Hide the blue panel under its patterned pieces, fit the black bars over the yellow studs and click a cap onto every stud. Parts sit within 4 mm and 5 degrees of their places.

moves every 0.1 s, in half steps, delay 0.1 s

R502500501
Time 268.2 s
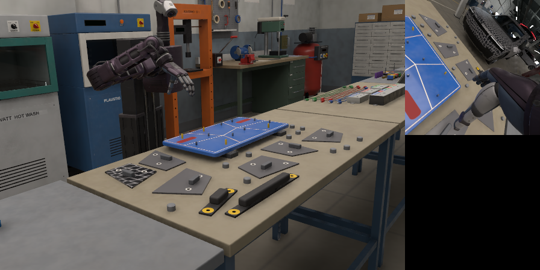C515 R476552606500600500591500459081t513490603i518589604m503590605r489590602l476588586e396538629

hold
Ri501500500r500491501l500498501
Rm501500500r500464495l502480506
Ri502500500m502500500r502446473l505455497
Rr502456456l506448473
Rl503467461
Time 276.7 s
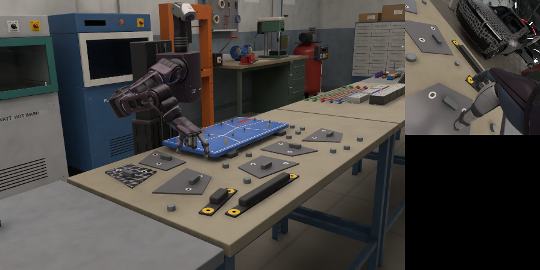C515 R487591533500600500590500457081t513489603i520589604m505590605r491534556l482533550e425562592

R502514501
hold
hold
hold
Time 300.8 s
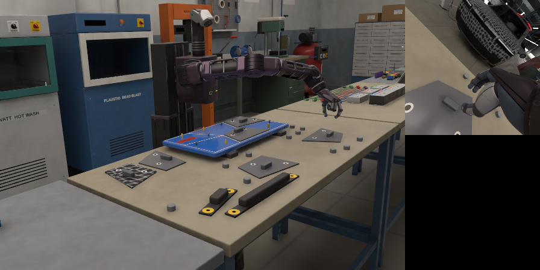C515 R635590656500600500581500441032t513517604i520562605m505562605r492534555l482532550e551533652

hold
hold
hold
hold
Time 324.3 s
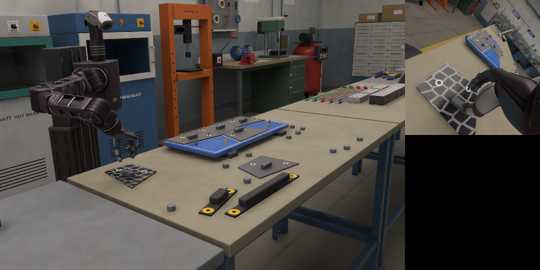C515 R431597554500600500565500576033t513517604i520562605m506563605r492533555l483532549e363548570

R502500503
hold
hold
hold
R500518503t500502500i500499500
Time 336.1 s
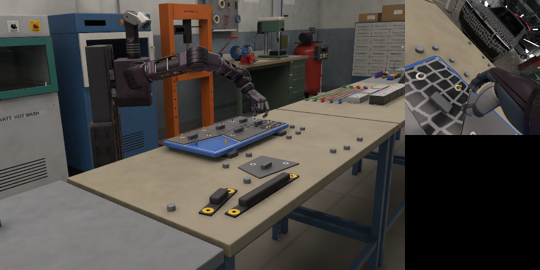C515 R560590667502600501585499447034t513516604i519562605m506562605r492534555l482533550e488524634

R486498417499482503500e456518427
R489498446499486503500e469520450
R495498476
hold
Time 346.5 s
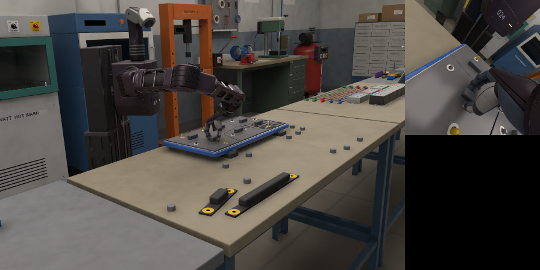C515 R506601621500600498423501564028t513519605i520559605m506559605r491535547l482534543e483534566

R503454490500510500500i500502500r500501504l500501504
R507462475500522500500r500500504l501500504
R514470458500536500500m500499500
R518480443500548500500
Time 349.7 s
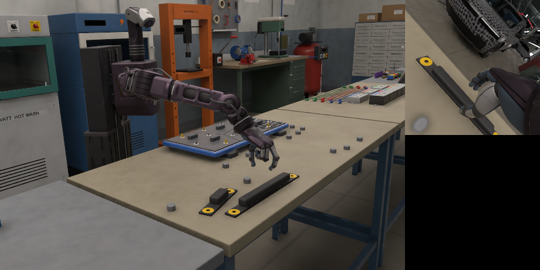C515 R540595515500600501584500445044t513511605i520568605m506568605r492534555l482533550e457537547

R505508489497514500500
hold
R498498504
hold
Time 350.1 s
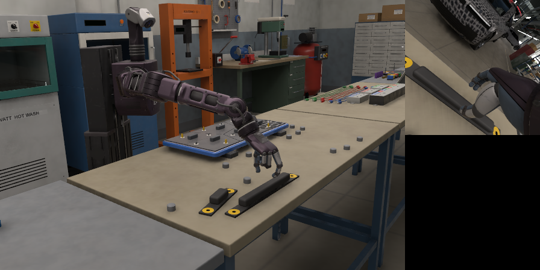C515 R542597511500600500576500435044t513511605i520568605m506568605r492534555l482533550e462538549

R497504502
R498528501t500508500i500496500m500497500r500500499
R498554501t500503500i500497500r500500501
R500562503t500510498i500495499m499495499r500500499
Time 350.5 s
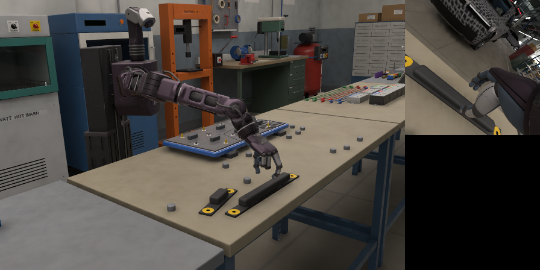C515 R541599511500600500576500435042t513512605i520567605m506568605r492534555l482533550e462539549

R500554503t500504500i500495500m500496500r500500501
R498530501500500500500i500495500m500496500
R498510504t500497501i500496501m500496501
Ri500495500m500496500
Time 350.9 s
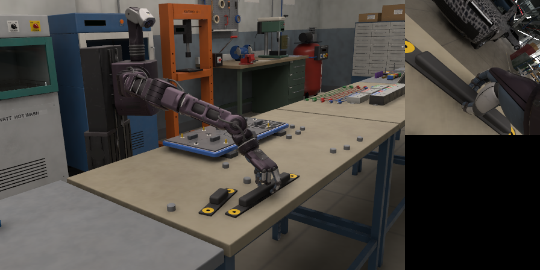C515 R542610510500600500576500435030t513519604i520561605m505562605r492534556l482533550e464545550

Ri500495500m500496500
Ri500499500m500495500
Rm500495500
Rm500495500
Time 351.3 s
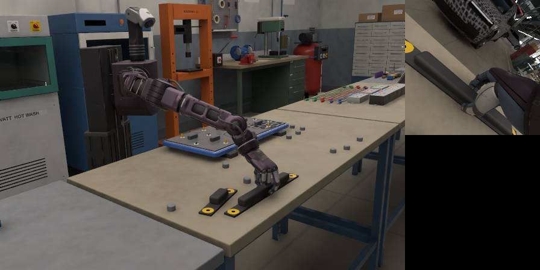C515 R542610511500600500576500435028t513516605i520557606m505557605r492534556l482533550e464545550

Rt500506499i500497499m500499499r500500499
Rt501517497i499491498m500495498r500500498l500500499
Rt502526492i499487496m499491495r500500497l500500498
Rt502527491i498487496m499487494
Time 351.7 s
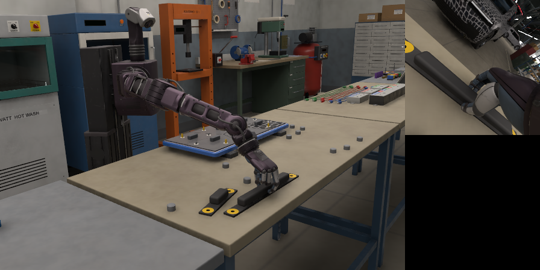C515 R542610511500600500576500435025t513518605i520555605m505555605r492534555l482533550e464545550

R498494501i498486496m499486494r500500498l501500498
R498482501r500500498l501501498
R500466503r500500498
R497440507r500500498l500500498
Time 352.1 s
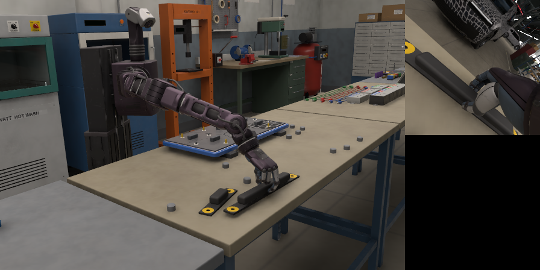C515 R542608510500600500576500435022t513520604i520555605m505555605r492534552l483534547e464544550

R498420514
R497414527r500500498l500500498e477454492
R500424544e479454495
R498440563
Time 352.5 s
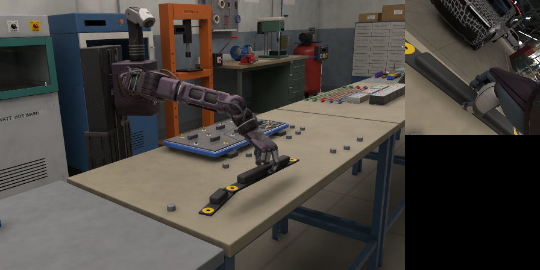C515 R542592515500600500576500435022t513520604i520555605m505555605r492534550l482534544e460535548

R498460580t502526491r500501498l500501499
R500478599e486492495
R500488613e496498498
R499496619e505492504
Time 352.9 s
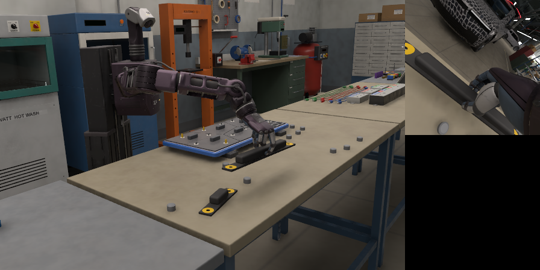C515 R542587531500600500576500435022t513520605i520555605m505555605r492534548l482535543e457532547

R501498625e517488510
R501498625e526484516
R502498622e535482521
R500498623e543478528
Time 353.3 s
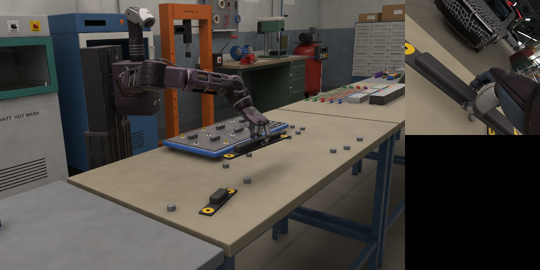C515 R543586555500600499576499435022t513520605i520555605m505555605r492534548l482535543e460530549

R500500623e549478534
R500498623e554480540
R501498625e558476549
R500498623e560462563
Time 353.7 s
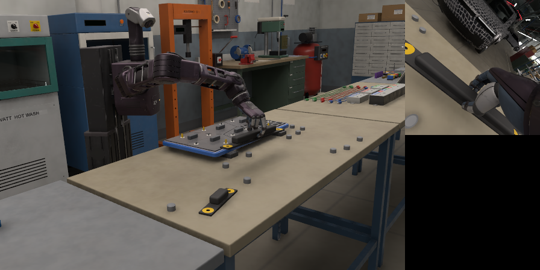C515 R543587583500600500576500435022t513520605i520555605m505555605r492534548l482535543e473524559

R500498623e561456574
R500498623e558454584
R500500623e556456595
R500504623e553464600
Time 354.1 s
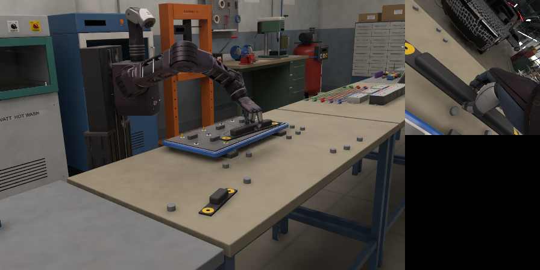C515 R543587605500600500576500435022t513520605i520555605m505555605r492534548l482535543e482517571

R501506620e546472605
R501508620e541482608
R500510616e535496600
R499512597e527508579
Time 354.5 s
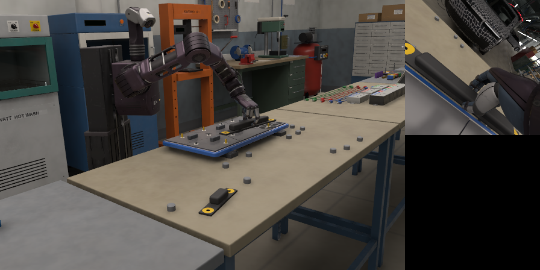C515 R544589633500600500576500435022t513520605i520555605m505555605r492534548l482535543e494511598

R498510573e519514558
R499506540e509508533
R499500516
Ri498486495m500487495r500501499l500501499
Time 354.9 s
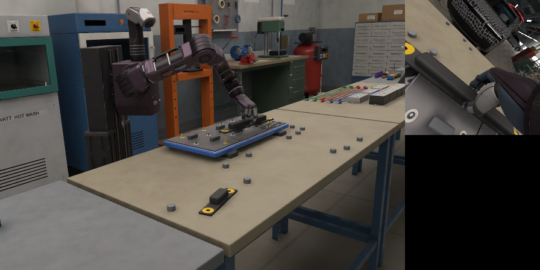C515 R544591642500600500576500435022t513520605i520555605m505555605r492534548l482535543e497513606

hold
hold
R500506500502498496500
R502514499504498495500
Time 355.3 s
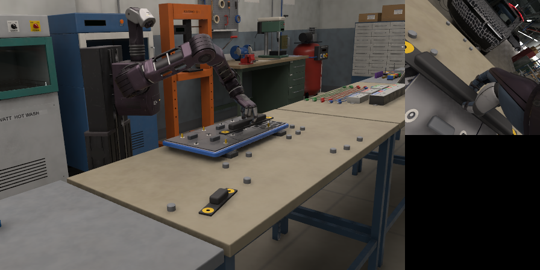C515 R544591642500600500576500435022t513520605i519555605m506555605r492535547l482536542e497513606

R499522498
R497524500
R498524501
R500522503
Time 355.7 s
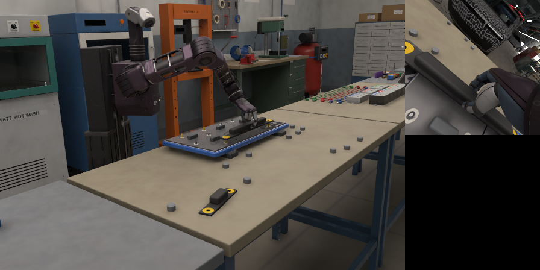C515 R544595642502600502576500436022t513520605i519555605m506555605r492535547l482536542e498515605

R498522501
R497522502
hold
hold
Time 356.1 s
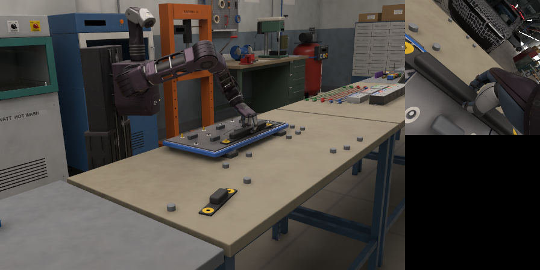C515 R544600642502600502576500435022t513520605i519555605m506555605r492535547l482536542e499519606

R498500501
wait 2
Rt501514497i500493498m499493498
Rt499500500i500499500m500499500
Rt500498500i500502500m500502500
Rt500496500i499504500m500504500
Rt500494500i500509500m500509500r500500501l500499501
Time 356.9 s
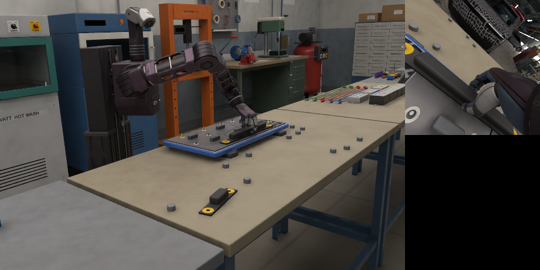C515 R544600642502600502576499435027t512517605i519556605m506556605r492535547l482536542e499519606

Rm500508500r500499505l501498503
Rt500498500r500499504l500499503
Rt500501500l500499505
R500488503t500498500i500504500m500504500r500500502l500499504
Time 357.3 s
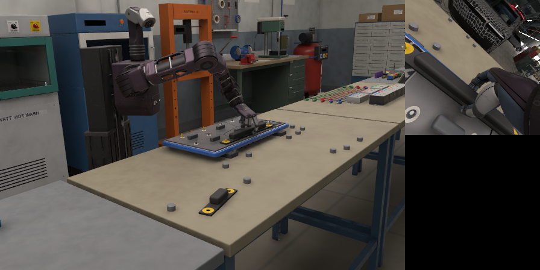C515 R544600642502600502576500436039t512512605i520564606m506564605r492534551l482534545e499519606

R500468503t500498500l500500502
R496456495r500500502l500500501
R493458483l500500501e483466480
R488468459500498500500r500500502l501499502e478466462
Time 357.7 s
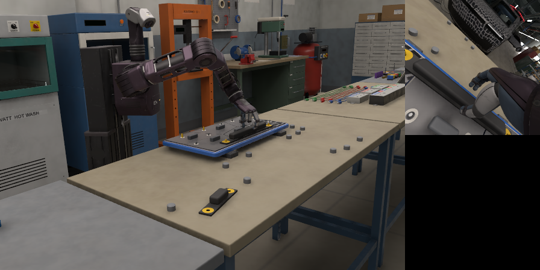C515 R544593640502600502576499436044t512511605i520568606m506568605r492534553l482533549e497514603

R480478431500496500500
R474486405500496500500r500500502
R469492389500496500500
R467496383498494501500e445490399
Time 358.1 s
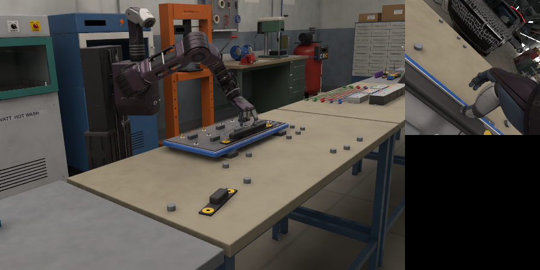C515 R540590626502600502578499438044t512511605i520568606m506568605r492534555l482533550e492511592

R466498381498494501500e436496401
R467500383498494501500e426518391
R468500380e416548380
R468500380498496501500e404560384
